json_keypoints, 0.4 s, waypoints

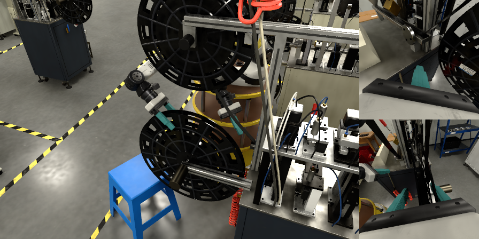R 825 -82 1044, 10 78 -62, 99 -4 11, 70. L 637 181 917, 48 62 -63, 66 -72 -20, 0. Camera 1713 333 1810, -73 -32 -61, -39 92 -3
{"right": {"points": [813.5, -175.2, 1118.8, 780.4, -80.2, 1039.4, 870.0, -83.4, 1049.4]}, "left": {"points": [579.7, 107.3, 991.9, 643.7, 173.9, 914.6, 630.4, 188.3, 918.6]}}

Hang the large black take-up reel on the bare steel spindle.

{"right": {"points": [813.5, -176.4, 1120.7, 761.7, -78.7, 1040.7, 890.7, -84.6, 1055.6]}, "left": {"points": [587.4, 177.4, 1071.0, 647.7, 246.2, 992.7, 633.7, 259.9, 996.5]}}
